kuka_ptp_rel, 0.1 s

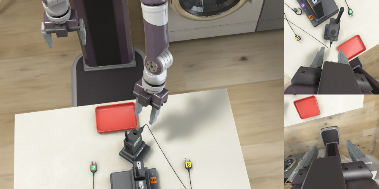R joints -22 18 24 119 0 19 22, 341 -75 264, 0 0 -100, 0 -100 0, 94. L joints 1 52 30 71 51 17 -89, 559 147 131, 26 -22 -94, -65 -76 -1, 45. Torso joints 883. Camera 1241 127 1455, -50 1 -87, 9 100 -4

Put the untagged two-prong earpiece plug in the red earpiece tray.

L: PTP_REL {A1 -0.45, A2 2.33, A3 -1.78, A4 -1.15, A5 -1.53, A6 0.23, A7 2.02}
L: GRIP(32.0)
